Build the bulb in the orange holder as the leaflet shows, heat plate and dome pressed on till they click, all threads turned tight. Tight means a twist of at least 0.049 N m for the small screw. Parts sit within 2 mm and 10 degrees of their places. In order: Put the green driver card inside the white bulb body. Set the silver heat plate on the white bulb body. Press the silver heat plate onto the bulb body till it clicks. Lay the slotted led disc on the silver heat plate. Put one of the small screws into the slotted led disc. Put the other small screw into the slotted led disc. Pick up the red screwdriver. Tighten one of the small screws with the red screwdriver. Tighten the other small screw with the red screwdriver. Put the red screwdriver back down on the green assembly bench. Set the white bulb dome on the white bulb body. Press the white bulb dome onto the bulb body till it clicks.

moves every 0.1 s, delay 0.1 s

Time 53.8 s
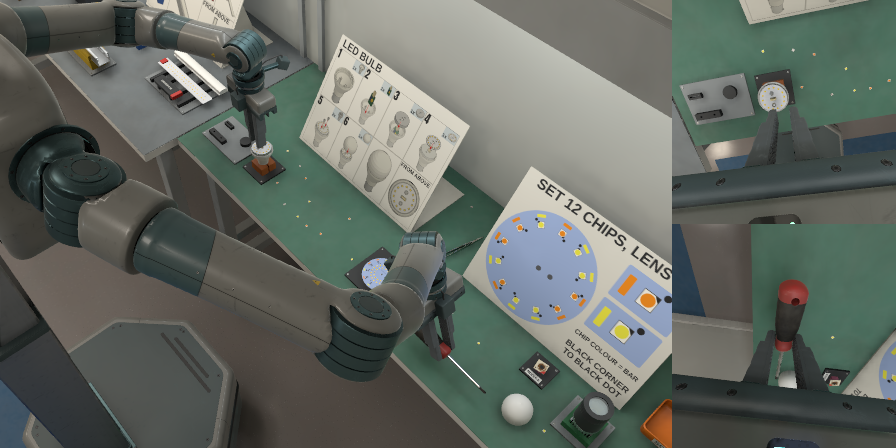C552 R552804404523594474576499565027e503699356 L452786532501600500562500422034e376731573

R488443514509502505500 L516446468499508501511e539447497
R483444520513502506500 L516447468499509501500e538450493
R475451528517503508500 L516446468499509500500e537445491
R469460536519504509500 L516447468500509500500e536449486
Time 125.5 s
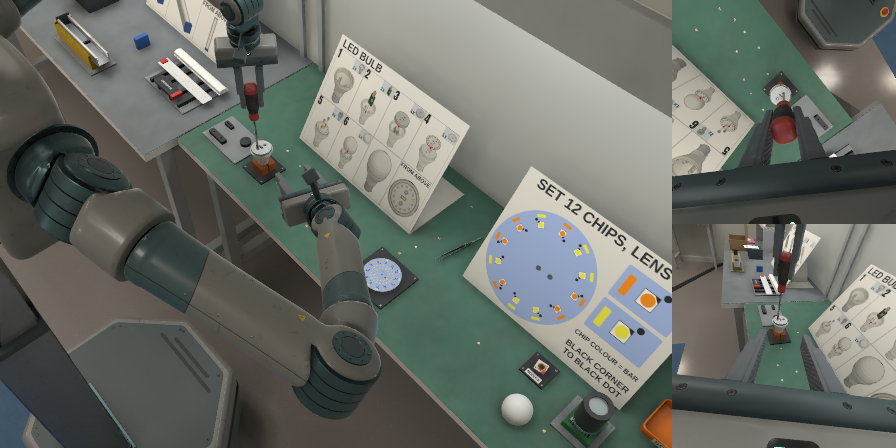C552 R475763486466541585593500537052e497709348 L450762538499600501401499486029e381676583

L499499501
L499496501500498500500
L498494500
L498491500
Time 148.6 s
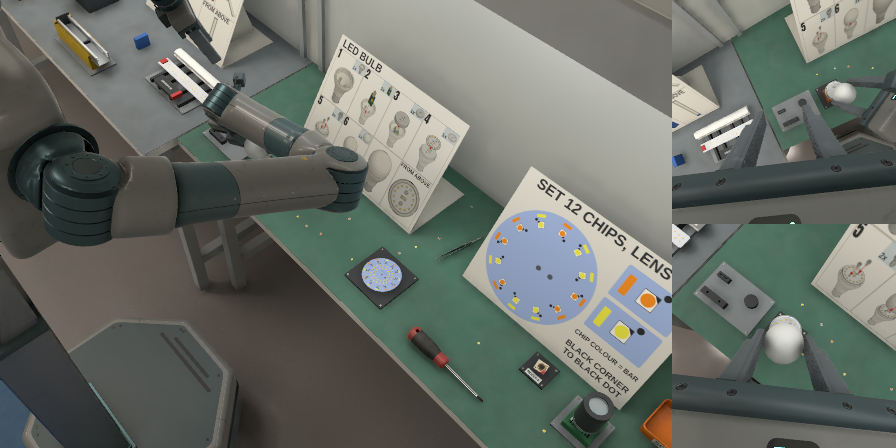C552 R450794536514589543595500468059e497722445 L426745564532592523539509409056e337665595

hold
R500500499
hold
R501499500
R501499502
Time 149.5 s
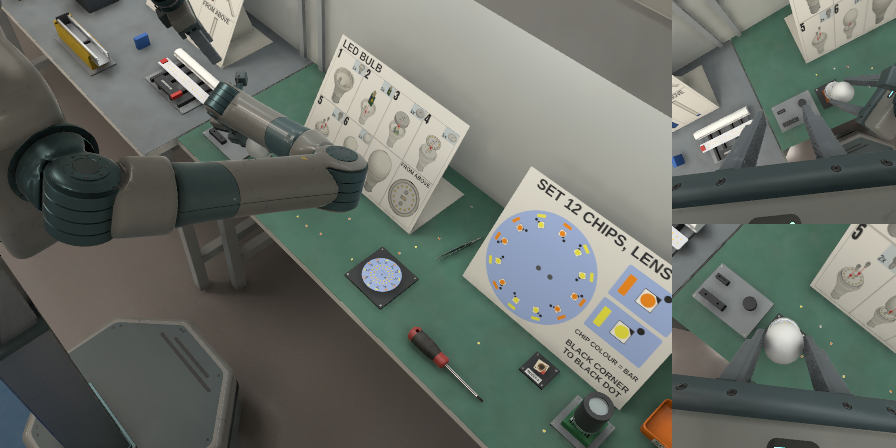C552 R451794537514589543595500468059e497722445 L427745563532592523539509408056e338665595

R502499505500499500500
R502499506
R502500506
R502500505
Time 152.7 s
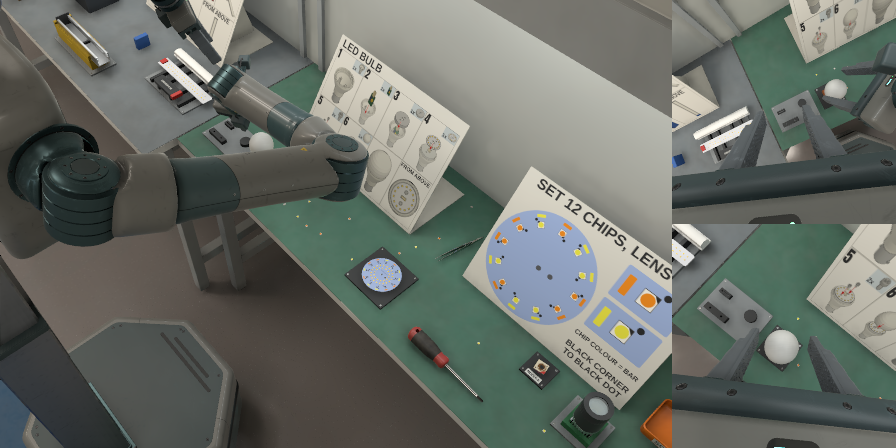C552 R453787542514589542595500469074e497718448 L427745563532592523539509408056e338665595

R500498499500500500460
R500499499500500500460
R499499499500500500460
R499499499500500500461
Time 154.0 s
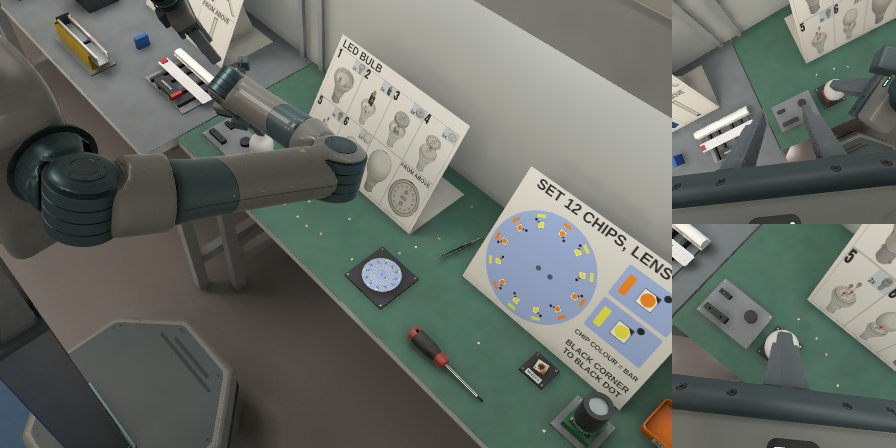C552 R452788542514589543595500469000e496719448 L426744563532592523539509409056e338665595

hold
hold
hold
R500504496
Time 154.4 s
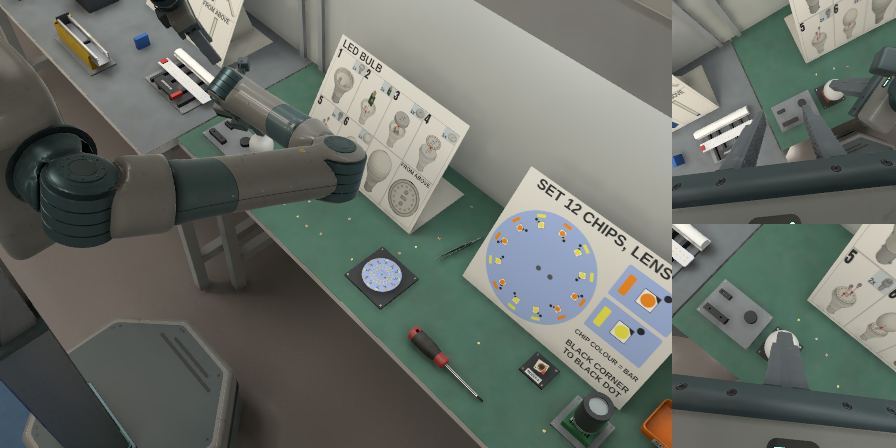C552 R452788542514589544595500469000e497718448 L427744563532592523539509409056e338665595

R499494494499501500540
R497479488499501500540
R493465480500500500540
R489456470500500500524e513476490
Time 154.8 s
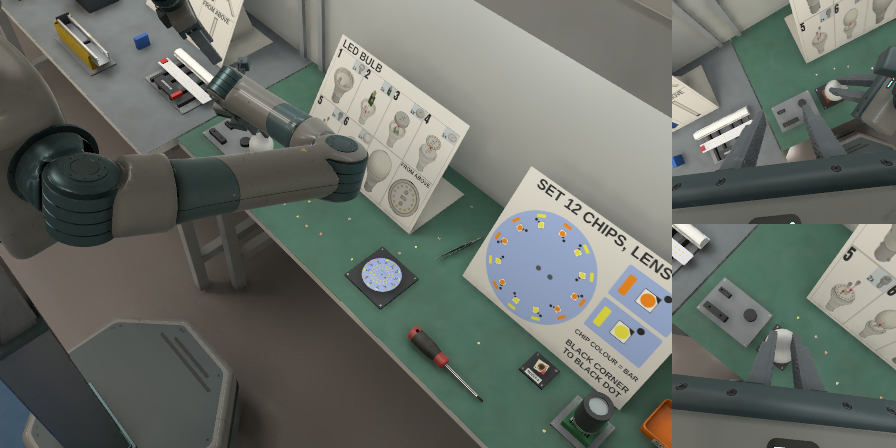C552 R452787541514589543595500469037e497717448 L427745564531592523539509408056e338665595

R487456462e514476487
R487459460e513477487
R488463461
R490470469
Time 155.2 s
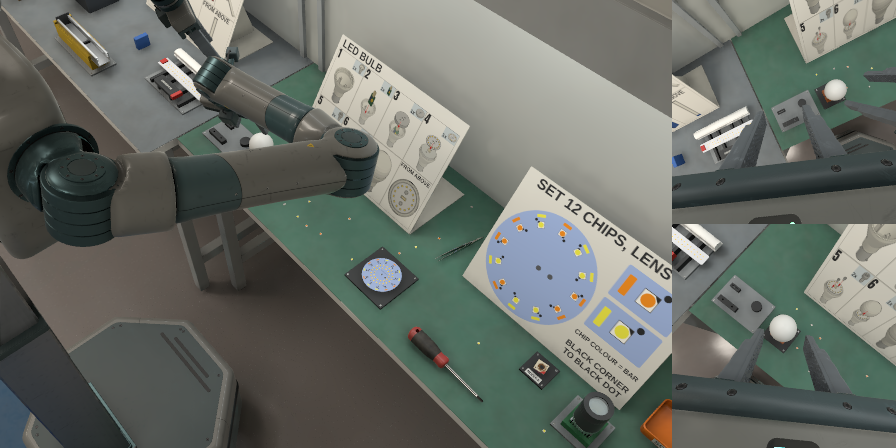C552 R448772530514589543595500469061e502710444 L427744563532592523539509408056e338664595

R492478476
R495487486
hold
R499498497
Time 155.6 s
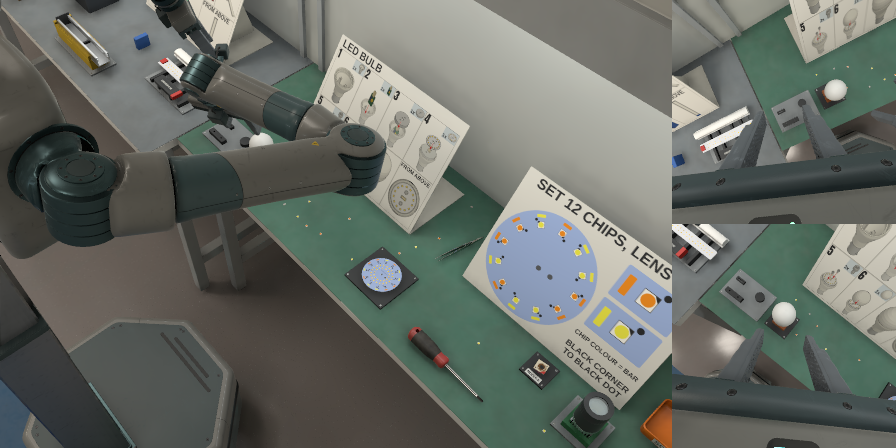C552 R446763521514589543595500469061e504705442 L427744563532592523539509408056e338664595

hold
hold
hold
hold
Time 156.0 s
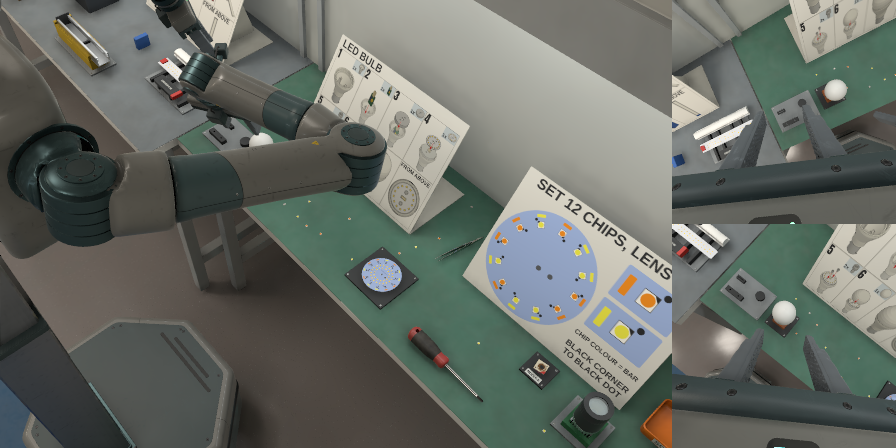C552 R446763521514589542595500469061e504705442 L427745563532592523539509408056e338664595

hold
hold
hold
hold
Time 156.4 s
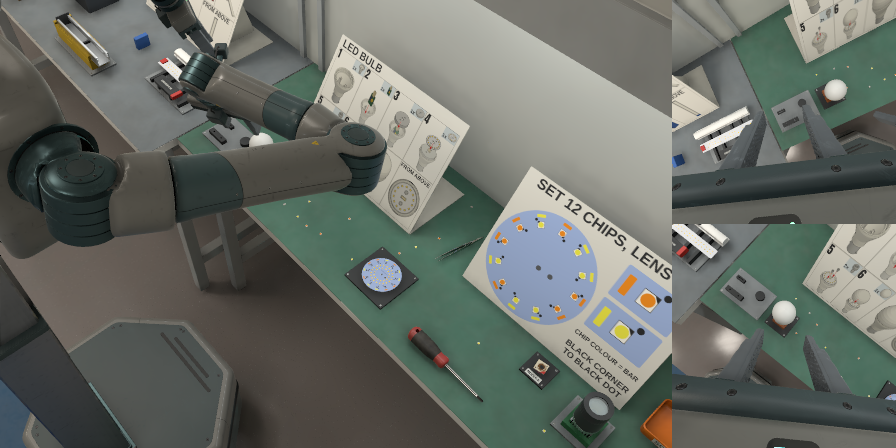C552 R446763521514589542595500468061e504705442 L427744563532592523539509408056e338664595

done
